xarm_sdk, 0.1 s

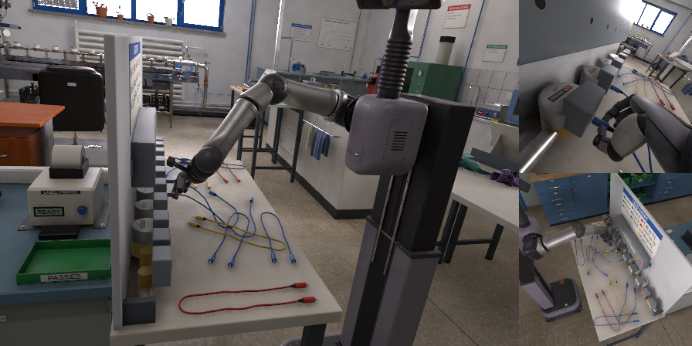R 625 -118 913, 45 -3 -89, -6 -100 0, 1, tips 14 29 90, 15 47 92, 6 38 52, -8 36 47. Base. Camera 675 892 1352, -28 -90 -32, -96 26 10
arm.set_servo_cartesian([625.0, -118.3, 913.3, 179.7, -27.1, -3.1])
arm.set_gripper_position(8)
arm.move_thumb(13.6, 29.3, 90.3)
arm.move_index(15.3, 47.3, 92.4)
arm.move_middle(5.6, 38.1, 52.4)
arm.move_ring(-8.4, 36.4, 46.9)
base.move(0.0, 0.0, 0.0)

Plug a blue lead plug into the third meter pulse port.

arm.set_servo_cartesian([632.8, -115.9, 914.8, 179.7, -27.3, -2.9])
arm.set_gripper_position(0)
arm.move_thumb(17.7, 52.4, 74.5)
arm.move_index(21.3, 24.4, 73.3)
arm.move_middle(5.6, 38.1, 52.3)
arm.move_ring(-8.3, 35.9, 47.3)
